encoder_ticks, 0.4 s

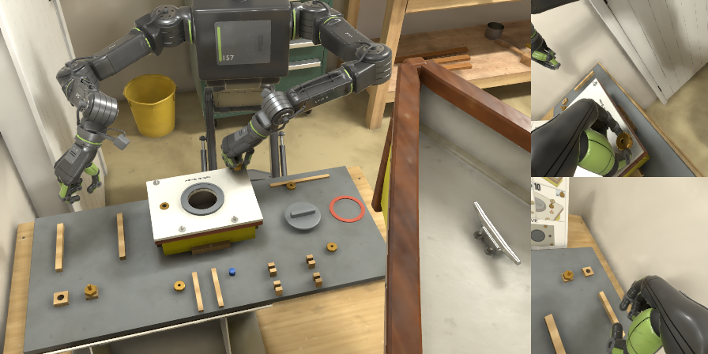R joints 77 52 -59 83 43 -97 68, 588 -416 189, 0 0 -100, 66 -75 0, 10, tips 17 29 107, 17 65 108, 6 43 74, -10 40 66, -21 39 59. L joints 96 23 -99 93 112 -50 -29, 450 -44 135, 1 1 -100, 1 100 1, 10, tips 16 -30 124, 15 -64 125, 7 -45 62, -10 -42 56, -22 -41 51. Torso joints 376. Base. Camera 1475 -74 1095, -71 7 -70, 9 100 1
2920,2635,1374,2993,2534,949,2821,10,17,29,107,17,65,108,6,43,74,-10,40,66,-21,39,59,3144,2310,923,3101,3323,1482,1717,10,16,-30,124,15,-64,125,7,-45,62,-10,-42,56,-22,-41,51,376,0,0,2048

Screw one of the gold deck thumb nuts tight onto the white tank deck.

2920,2636,1374,2994,2534,948,2822,10,17,29,107,18,65,108,6,43,74,-10,40,66,-21,39,59,3070,2154,1023,2809,3478,1092,1112,0,14,-34,123,16,-57,123,7,-45,64,-10,-43,55,-21,-41,51,376,0,0,2048
